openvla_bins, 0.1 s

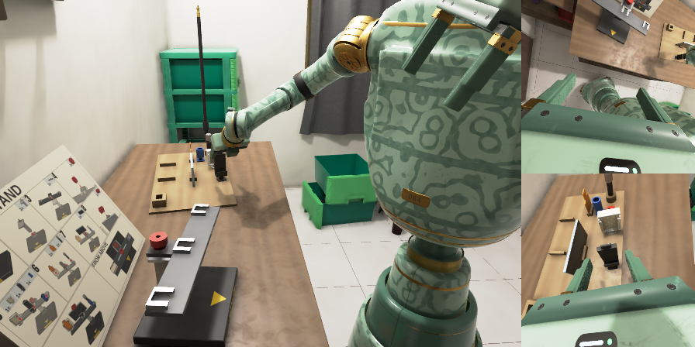R -125 -68 1188, -31 32 90, 91 -19 38, 59. L 220 -120 459, -40 76 51, -7 -58 81, 110. Base. Camera 1302, 0 -92 -39

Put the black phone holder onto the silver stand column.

127 130 131 128 128 128 138 128 128 128 128 128 128 255 128 128 128
